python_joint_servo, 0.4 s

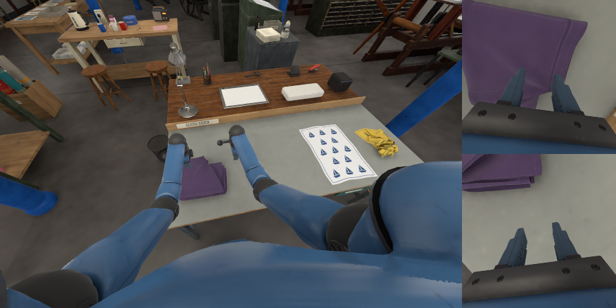R joints -8 29 66 -1 -89 98, 625 -143 976, 10 -1 -99, 99 0 10, 45. L joints -8 29 66 -1 -89 -82, 626 141 977, 10 -1 -99, 99 0 10, 46. Torso joints 840. Base. Head -11 55. Camera 100 -12 1755, 56 -11 -82, -20 -98 0
right.servo_j([-0.138, 0.505, 1.159, -0.019, -1.562, 1.713])
right.gripper.move(0.045)
left.servo_j([-0.141, 0.509, 1.157, -0.009, -1.561, -1.433])
left.gripper.move(0.046)
torso.move(0.840)
base.move(0.000, 0.000, 0.000)
head.move(-0.198, 0.962)

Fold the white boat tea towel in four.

right.servo_j([-0.136, 0.504, 1.161, -0.018, -1.562, 1.712])
left.servo_j([-0.143, 0.508, 1.159, -0.011, -1.563, -1.431])
base.move(0.000, -0.078, 0.001)
